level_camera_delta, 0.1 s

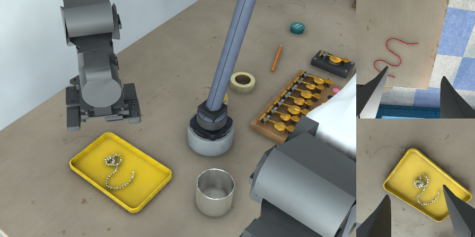R -145 553 567, -3 100 -1, 98 3 20, 75. L 140 499 215, 4 100 -1, 74 -4 -67, 75. Camera 667, 0 71 71, 100 0 0

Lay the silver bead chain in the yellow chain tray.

R500496502500500500500 L500500500
